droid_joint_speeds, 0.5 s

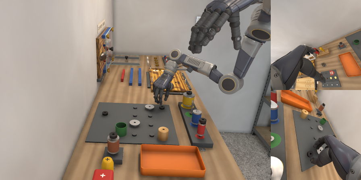R joints 29 19 26 81 29 -95 -83, 412 -406 53, 0 1 -100, 83 55 0, 37, tips 15 21 125, 24 73 126, 6 73 125, -10 41 66, -22 39 60. L joints -59 92 53 97 -74 -97 -33, 506 106 459, 0 0 -100, -100 0 0, 96, tips 15 12 123, 21 -106 124, 4 -106 125, -13 -107 122, -28 -104 102. Torso joints 735. Base. Camera 821 569 574, -24 -88 -41, -97 24 4

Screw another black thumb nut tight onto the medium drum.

[0.01, -0.03, 0.00, -0.18, 0.01, 0.18, -0.11, 0.61, 0.000, 0.000, 0.000, 0.000, 0.000, 0.000, 0.000, 0.000, 0.000, 0.000, 0.000, 0.000, 0.000, 0.000, 0.000, 0.00, 0.00, 0.00, 0.00, 0.00, 0.00, 0.00, 0.00, 0.000, 0.000, 0.000, 0.000, 0.000, 0.000, 0.000, 0.000, 0.000, 0.000, 0.000, 0.000, 0.000, 0.000, 0.000, 0.000, 0.000, 0.000, 0.000]
